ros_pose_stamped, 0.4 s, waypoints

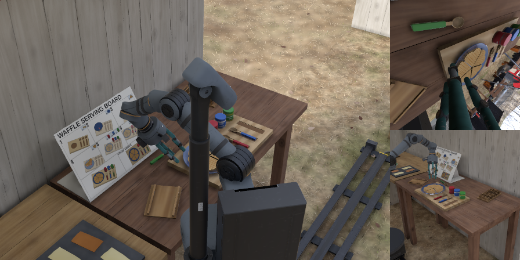R 551 148 90, 5 -57 -82, 96 -20 21, 48. Base. Camera -1082 364 1468, 78 -14 -61, -17 -98 0
pose: {position: {x: 0.5506, y: 0.1477, z: 0.0903}, orientation: {x: 0.759, y: 0.577, z: -0.159, w: 0.257}}
gripper: {position: 0.0484}
base: {forward: 0.0000, left: 0.0000, turn_left: 0.000}

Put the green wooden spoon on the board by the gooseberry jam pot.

pose: {position: {x: 0.6045, y: 0.2223, z: 0.0521}, orientation: {x: 0.599, y: 0.706, z: -0.070, w: 0.372}}
base: {forward: 0.0002, left: -0.0001, turn_left: 0.000}
